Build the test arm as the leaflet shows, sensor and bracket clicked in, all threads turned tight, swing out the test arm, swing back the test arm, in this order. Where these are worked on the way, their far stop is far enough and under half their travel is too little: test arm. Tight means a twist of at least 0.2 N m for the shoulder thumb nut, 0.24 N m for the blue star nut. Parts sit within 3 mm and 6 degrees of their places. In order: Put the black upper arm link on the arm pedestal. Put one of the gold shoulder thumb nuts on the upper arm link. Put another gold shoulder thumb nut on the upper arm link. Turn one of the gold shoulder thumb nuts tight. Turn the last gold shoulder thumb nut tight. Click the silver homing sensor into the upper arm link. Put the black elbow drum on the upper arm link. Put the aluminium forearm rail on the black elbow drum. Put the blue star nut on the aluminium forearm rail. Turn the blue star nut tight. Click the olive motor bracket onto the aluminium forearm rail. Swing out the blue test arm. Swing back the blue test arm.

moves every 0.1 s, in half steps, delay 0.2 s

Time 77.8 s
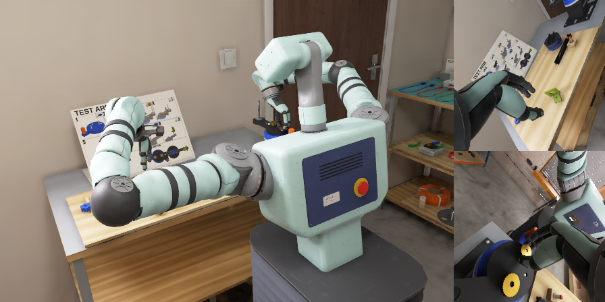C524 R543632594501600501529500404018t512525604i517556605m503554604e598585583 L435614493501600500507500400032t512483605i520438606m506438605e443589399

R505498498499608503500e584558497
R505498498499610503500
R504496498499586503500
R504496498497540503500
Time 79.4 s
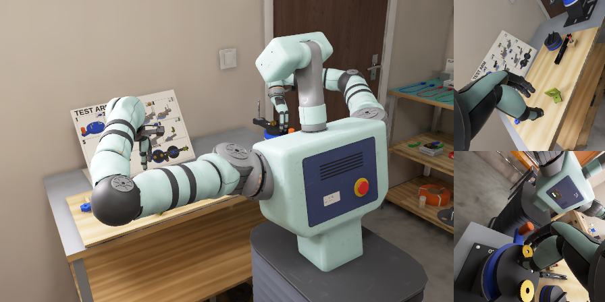C524 R543632594500600500527500404026t512521604i517560605m503558605e599587584 L435614493500600500507500400032t512483605i520438606m506438605e443589399

R501496497502392499500
R502496499502394499500m501501500
R503496501502394499500
R504496500502392499500t501499500
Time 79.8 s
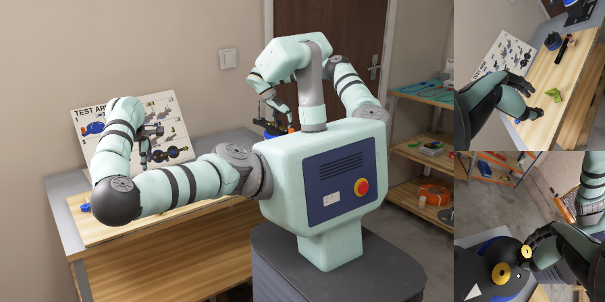C524 R543632594500600499588500453028t512519604i517560605m503559605e588573579 L435614493501600500507500400032t512483605i520438606m506438605e443589399

R504496498502394499500m500501500
R502496499500394500500
R502498499500394500500
R504498498501396502500e553490496
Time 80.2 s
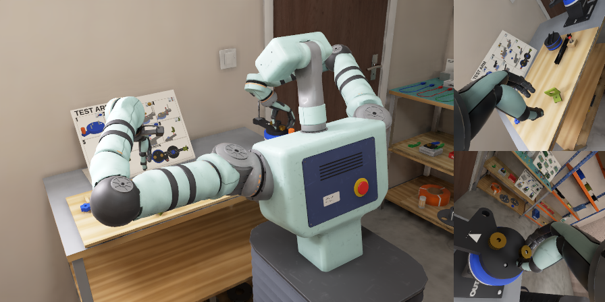C524 R543632594500600500595500532030t513518604i517560605m504561605e590565575 L435614493501600500507500400032t512483605i520438606m506438605e443589399

R504496498501396502500
R502496499500396500500
R502498499500396500500
R504498498498396501500
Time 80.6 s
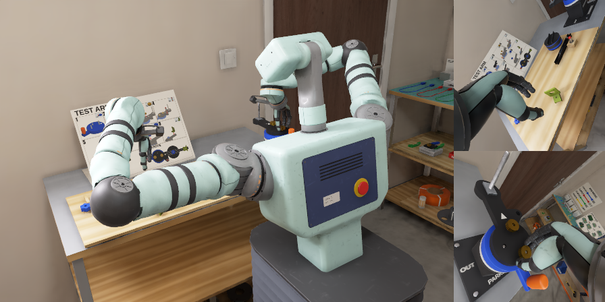C524 R543632594501600500542499591030t513518604i517560605m503561605e603563574 L435614493501600500507500400032t512483605i520438606m506438605e443589399

R504496498498396501500
R504498498499396503500
R504498500499396503500
R504498500498396501500
